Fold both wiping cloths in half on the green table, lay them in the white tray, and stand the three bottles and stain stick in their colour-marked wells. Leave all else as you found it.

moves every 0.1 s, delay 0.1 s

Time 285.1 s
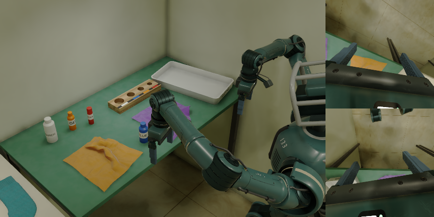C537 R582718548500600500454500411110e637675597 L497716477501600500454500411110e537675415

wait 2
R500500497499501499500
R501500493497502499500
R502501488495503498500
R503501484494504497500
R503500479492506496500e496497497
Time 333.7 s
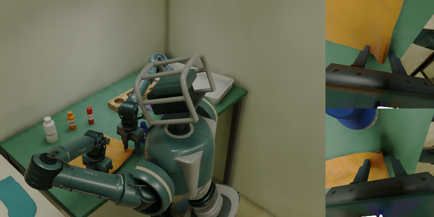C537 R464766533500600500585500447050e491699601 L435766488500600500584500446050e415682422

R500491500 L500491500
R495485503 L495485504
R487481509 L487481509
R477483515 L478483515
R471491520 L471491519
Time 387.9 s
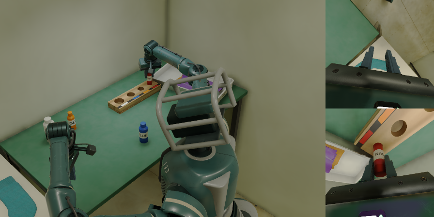C537 R477752662491594533404501472024e536708591 L422723446500600501487501401030e443683376

R500509500
R500505500
R500502500
hold
hold
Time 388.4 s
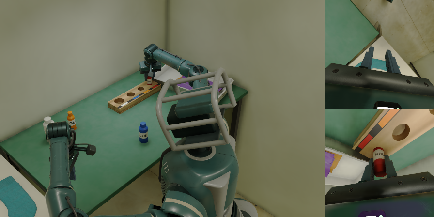C537 R477755662491594533404500472024e536708591 L422722446500600501487501401030e443683376

R500501500500500500515
hold
hold
hold
R500496500
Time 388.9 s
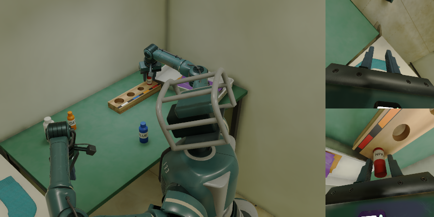C537 R477756661491594533404500472039e536709591 L422723446500600501487501401030e443683376

R500490500
R499478499
R497465497
R489463488500497500524e495485497
R476472474500493500500e497487497
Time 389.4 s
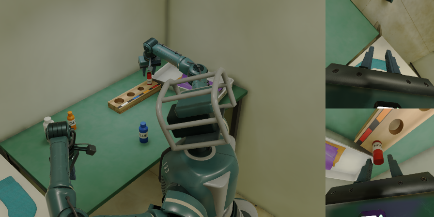C537 R476743660490594533404500471044e535704591 L422723446500600501487501401030e443683376

R466485464500490500500e498492498
R462494459500489500500e494495500
R461499458499489500500e493494498
R460500457499489500500e489495498
R460500457500489500500e487494497
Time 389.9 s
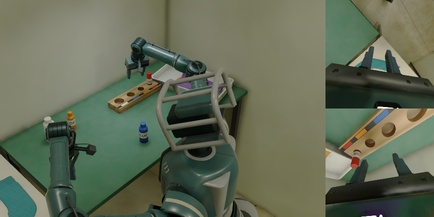C537 R457739639484594530412500453063e532701590 L422722446500600501487501401030e443683376

R461500458500489500500
R461500458500489500500
R460500457499489501500
R460500457499489501500
R460500457500489500500e474490491
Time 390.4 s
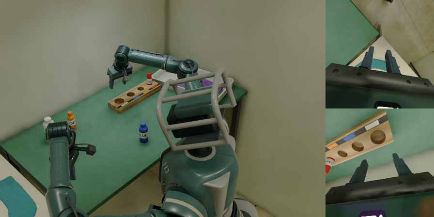C537 R436739617478594526422500437063e521698587 L422723446500600501487501401030e443684376

R460499458500489500500e472490489
R461499458500489500500e471490487
R461500458500489500500
R461500457500489500500
R461500457499489501500
